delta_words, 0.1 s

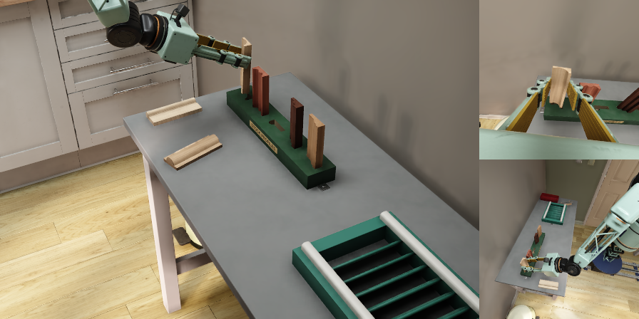R -22 796 1516, 79 47 38, 41 4 -91, 44. Camera 968, -1 60 80, 100 2 0

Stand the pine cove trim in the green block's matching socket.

R right 3 down 3 tipnear 1 ccw 2 tipright 3 close 12
